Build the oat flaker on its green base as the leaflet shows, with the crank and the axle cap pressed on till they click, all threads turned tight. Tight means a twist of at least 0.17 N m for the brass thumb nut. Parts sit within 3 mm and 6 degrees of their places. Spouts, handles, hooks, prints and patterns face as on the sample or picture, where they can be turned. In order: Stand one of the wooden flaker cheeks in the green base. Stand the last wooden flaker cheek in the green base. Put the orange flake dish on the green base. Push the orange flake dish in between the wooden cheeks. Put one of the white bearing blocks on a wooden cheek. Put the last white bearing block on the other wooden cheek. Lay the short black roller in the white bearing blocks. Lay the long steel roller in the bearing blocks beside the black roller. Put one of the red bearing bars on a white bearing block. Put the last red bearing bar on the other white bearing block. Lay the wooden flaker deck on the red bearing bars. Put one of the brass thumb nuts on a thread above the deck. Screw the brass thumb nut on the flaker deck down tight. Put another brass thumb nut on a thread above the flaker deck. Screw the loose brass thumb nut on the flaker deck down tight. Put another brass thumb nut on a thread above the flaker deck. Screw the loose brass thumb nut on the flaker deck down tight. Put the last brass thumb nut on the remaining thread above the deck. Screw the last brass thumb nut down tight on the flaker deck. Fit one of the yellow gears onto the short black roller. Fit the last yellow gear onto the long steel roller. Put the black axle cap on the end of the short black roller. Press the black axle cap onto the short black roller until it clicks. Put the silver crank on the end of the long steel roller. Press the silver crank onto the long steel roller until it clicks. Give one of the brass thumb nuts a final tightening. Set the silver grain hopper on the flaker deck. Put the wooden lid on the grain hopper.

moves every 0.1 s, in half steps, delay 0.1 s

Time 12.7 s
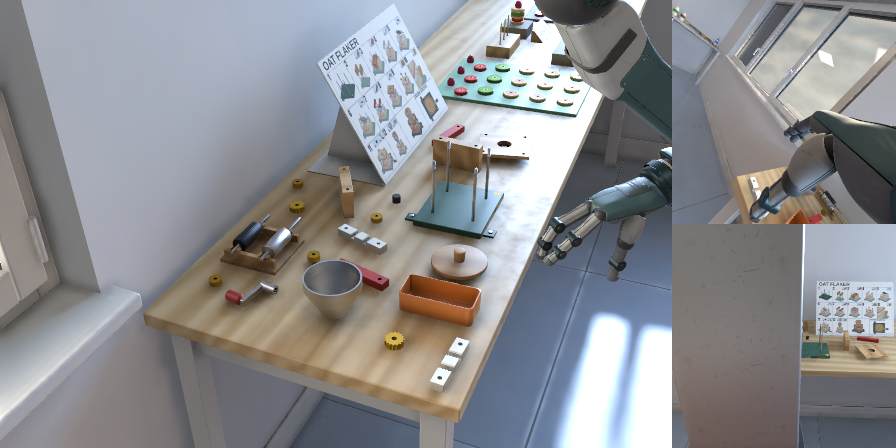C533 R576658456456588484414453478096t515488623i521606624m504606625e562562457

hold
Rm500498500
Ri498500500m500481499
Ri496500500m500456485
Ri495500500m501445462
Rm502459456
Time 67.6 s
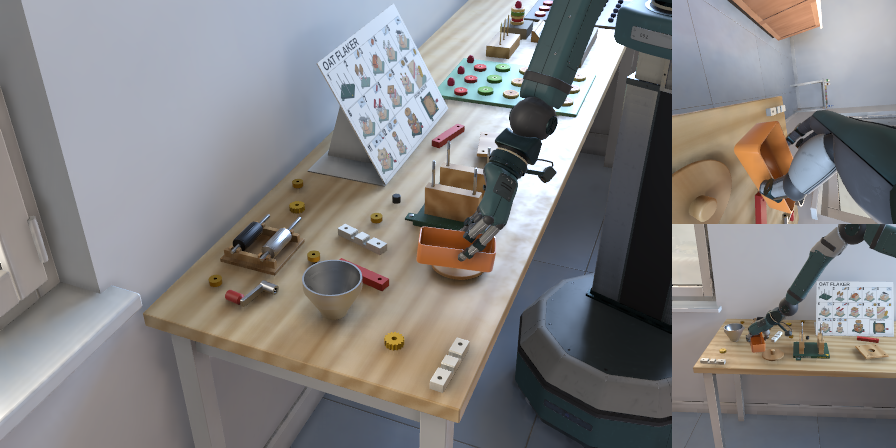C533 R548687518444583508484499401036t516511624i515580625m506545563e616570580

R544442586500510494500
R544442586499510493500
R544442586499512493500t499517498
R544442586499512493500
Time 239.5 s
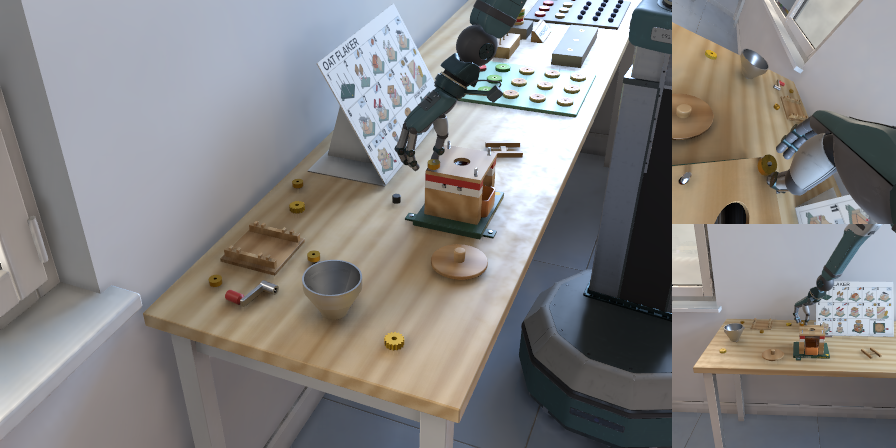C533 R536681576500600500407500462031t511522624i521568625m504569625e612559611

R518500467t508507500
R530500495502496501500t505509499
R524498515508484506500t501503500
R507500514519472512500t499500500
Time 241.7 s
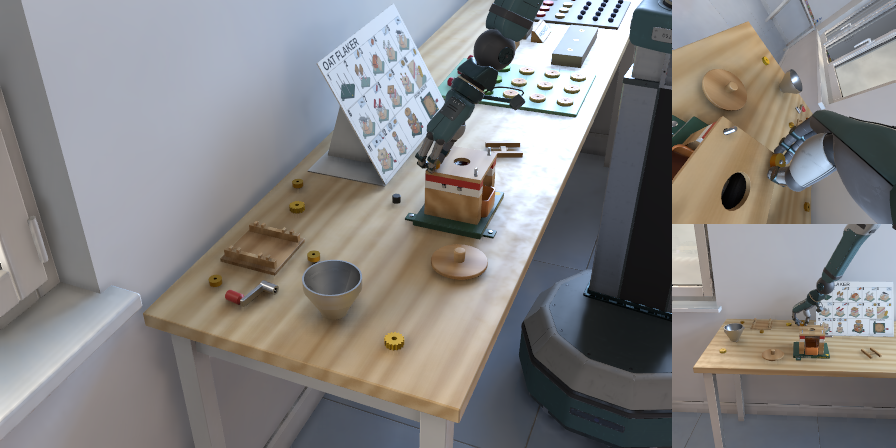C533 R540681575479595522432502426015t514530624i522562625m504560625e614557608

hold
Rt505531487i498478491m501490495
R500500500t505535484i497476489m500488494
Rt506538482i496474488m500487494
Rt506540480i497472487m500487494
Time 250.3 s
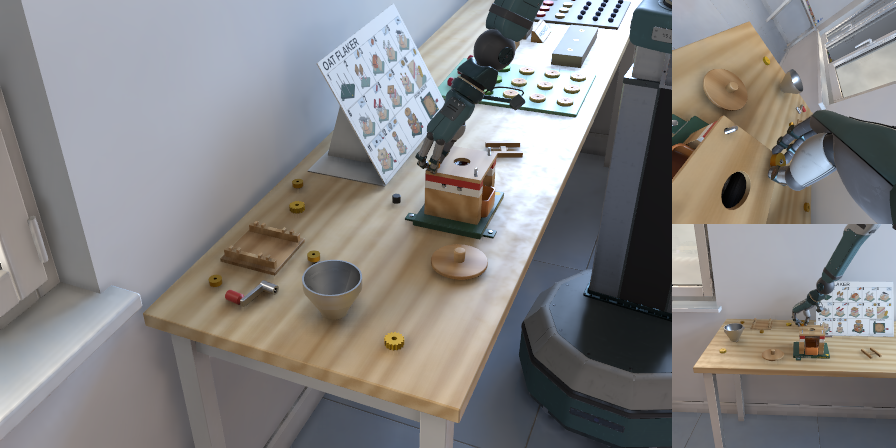C533 R540681575478595522433502426013t515531624i527558625m504560625e614557608

Rt505540479i492477489
Rm501486493
Rt508540479
hold
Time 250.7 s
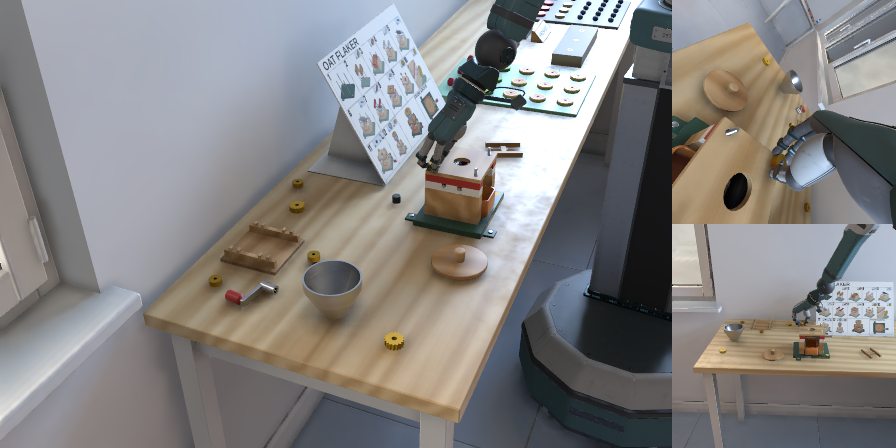C533 R541681574478595522433502426013t513532624i524558625m503560625e614557608

hold
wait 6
R495500502499504497500t509540479i496476488m501485492
R494500504494512493500
R492500503489520489500
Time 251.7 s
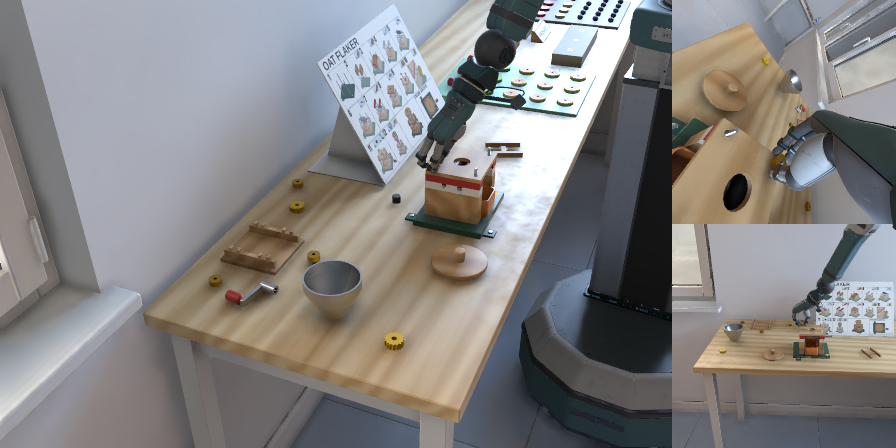C533 R541681574480596521431502427013t513531624i523559625m502560625e614557608

R491500505488524488500
R491500507488524488500
R491500507487524490500t512541479
R491498507487526490500
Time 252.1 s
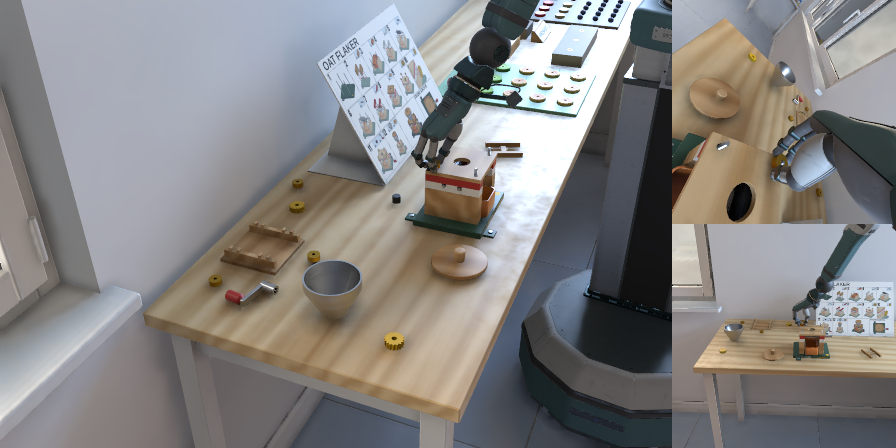C533 R541681574491598515421502439013t510531624i523558625m502560625e614557608

R490498509487526490500
R491500511486526492500
R491500511484528491500t515541479m503485493
R491498511484528491500
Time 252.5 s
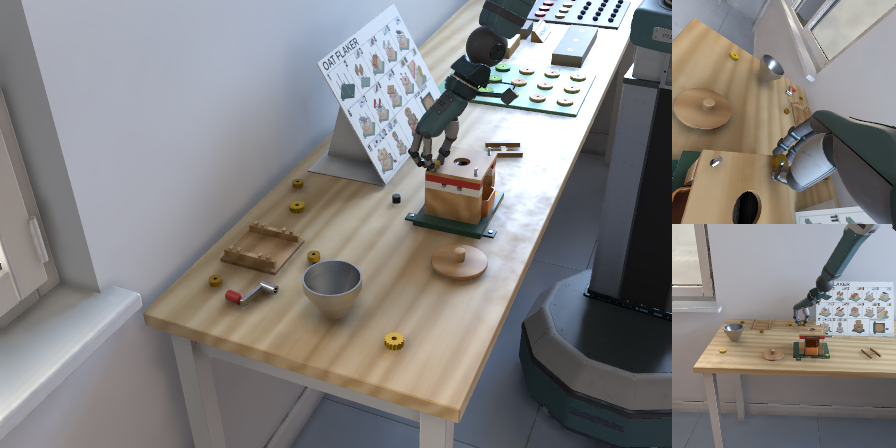C533 R540681574499600505411502454012t510532624i523557625m502560624e613558609

R493498512485526494500
R493500512484526496500
R493500512483528495500
R495500513483528495500
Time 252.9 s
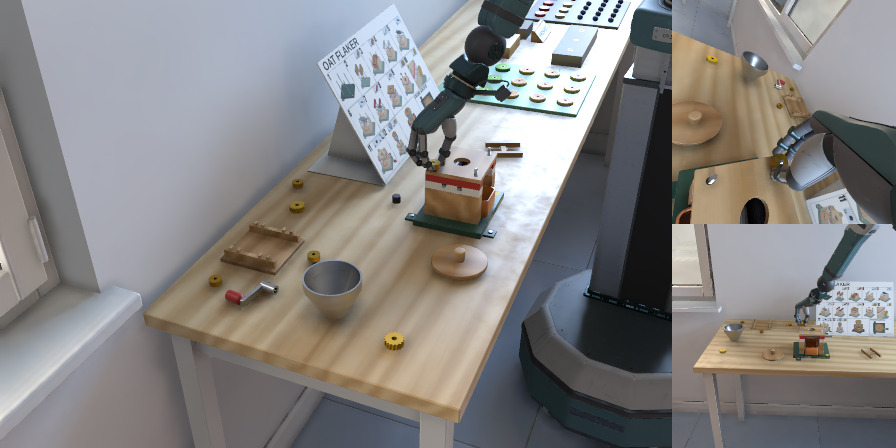C533 R540681575504600494404502471013t511531624i523558625m504560624e613558610

R495500513483526495500t515541478i496475487
R496500514482526497500
R497500512481526499500
R498498510481526499500i496473486m501487495
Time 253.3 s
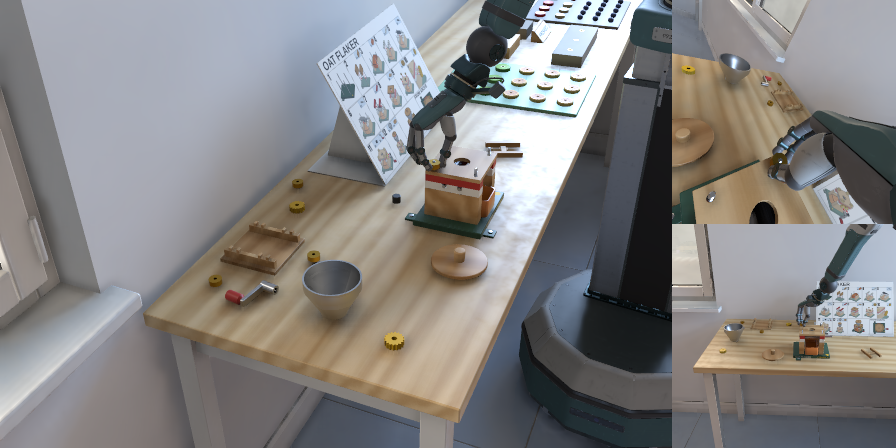C533 R540681575504598481401502488013t516531624i524560626m504559623e613557611

R500498511481526499500
R499500513481524499500
R499500513483522499500
R500500511487516499500
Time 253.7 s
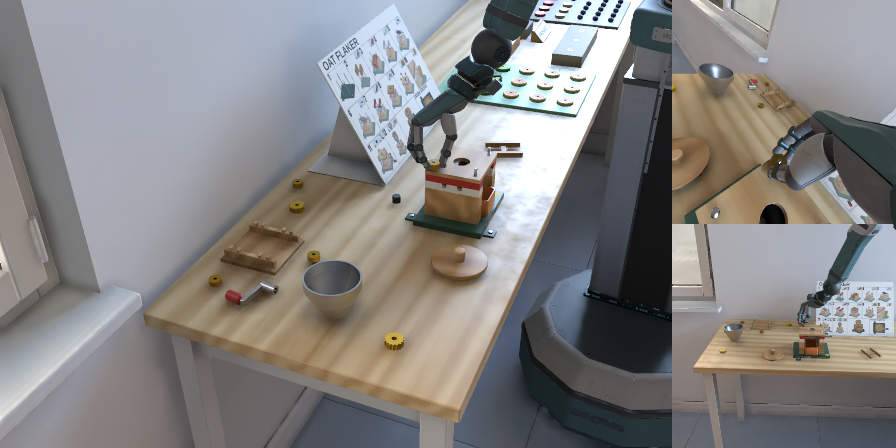C533 R540681575500595469400501503014t515531624i523560626m504560623e613557612

R501500509493510497500
Rt511542478m500488496
R500500504
hold
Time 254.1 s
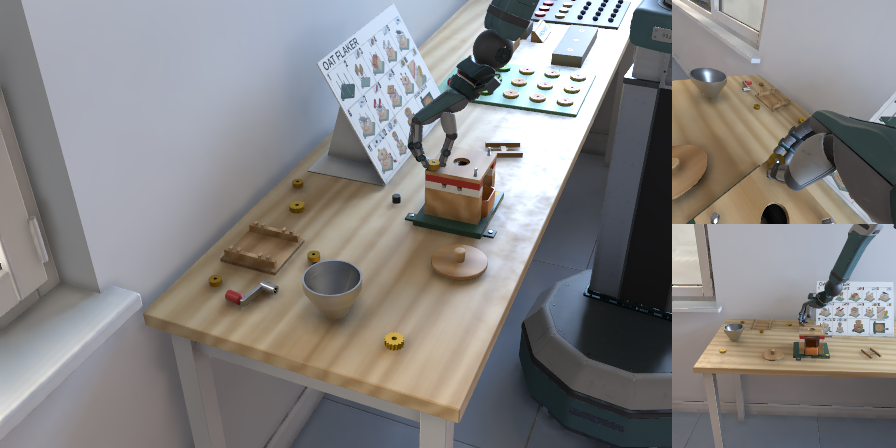C533 R540681576498594465400501508014t516530624i522561626m504558623e612557612

R500500500500500500500
hold
hold
hold
R500500500500500500500
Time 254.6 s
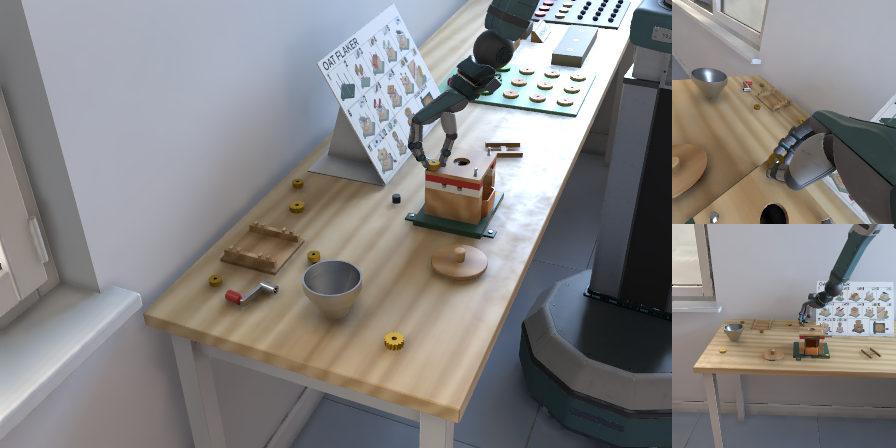C533 R540681576498594465400500507014t517530625i522561626m504558623e612557612

Rt508542478m501491496
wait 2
Rt505531487i498479491m500494498
Rt501510497i499494498m500498499
Rt500499500i500501500m500501500
Rt500497500i501503500m500504500
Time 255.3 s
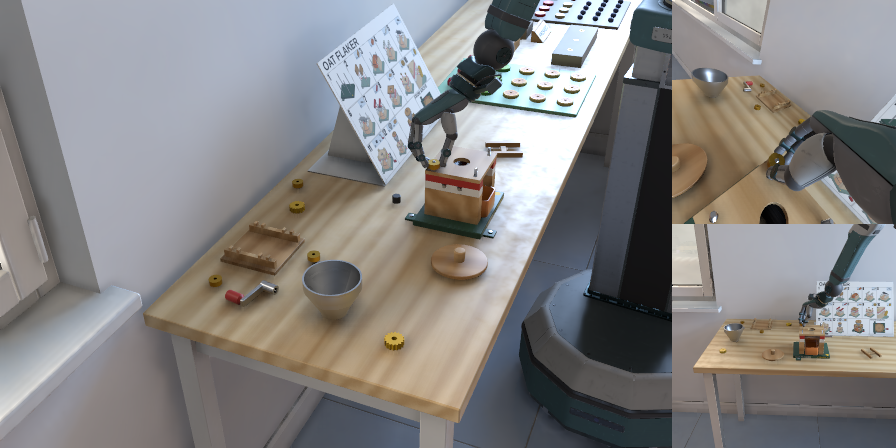C533 R540681576498594466400500506016t516529625i521562626m504558623e612557612

Rt501495500i501505500m500506501
Rt500494499i500508499m500511501
Rt499496499i500505499m500507501
Rt499500500m500504501
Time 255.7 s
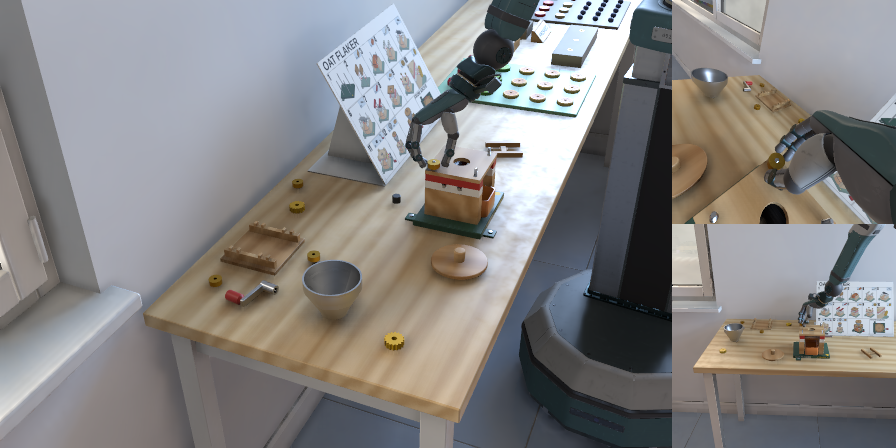C533 R540681576498594465400500507029t516523624i522568625m504566624e612557612

Rm500501501
hold
R500500500503498499500i499499500
R499500497510490498500
R498500495520478500500
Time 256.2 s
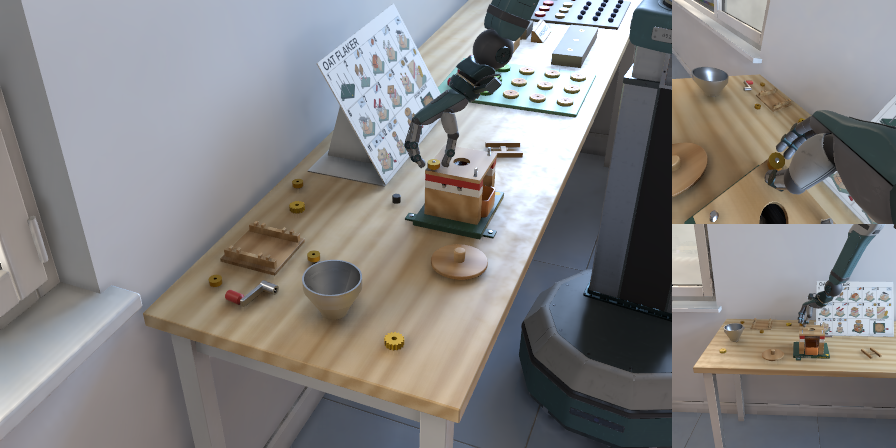C533 R540681576499594467400501505030t516524624i521569625m504569625e612557612

R499500493526468500500
R499500491528464501500
R499500491526464505500
R501500492526464506500
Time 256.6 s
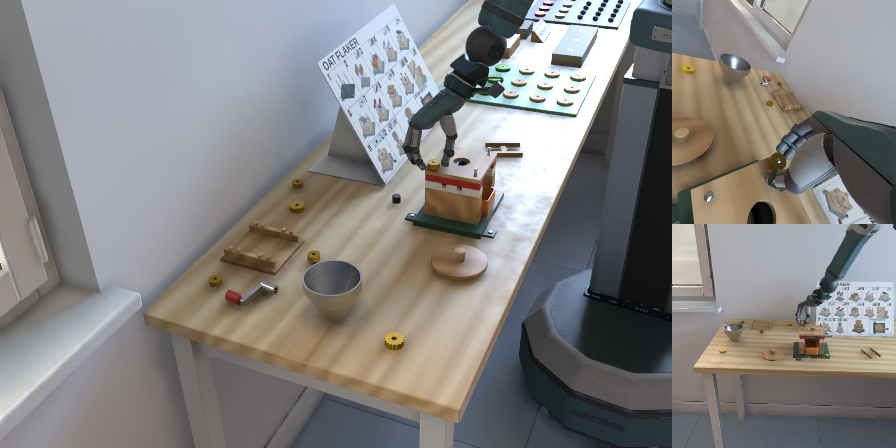C533 R539681575504599486402501482029t516524624i521568625m504569625e613557611

R503500493525462508500
R502500494524462510500
R504500495524464510500
R504500495523464512500t499501500
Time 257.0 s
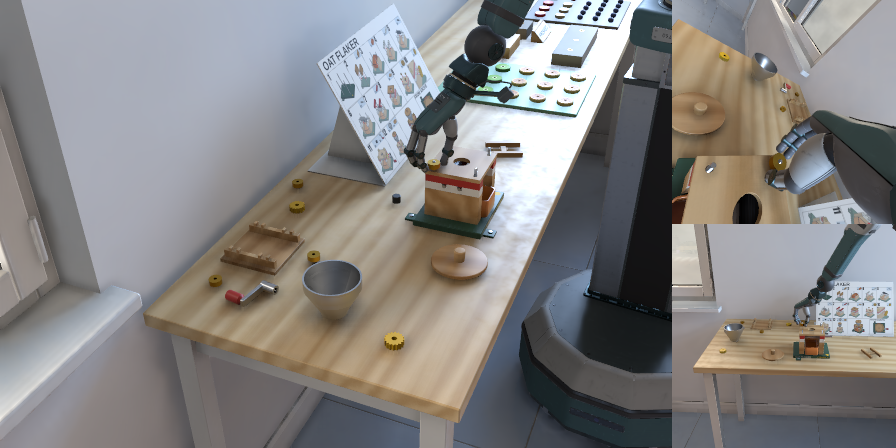C533 R540681575499600505411501455029t516524624i521568625m504569625e613558610

R504502495522464514500
R504502495522464516500
R503502497519468517500
R503502497515472515500
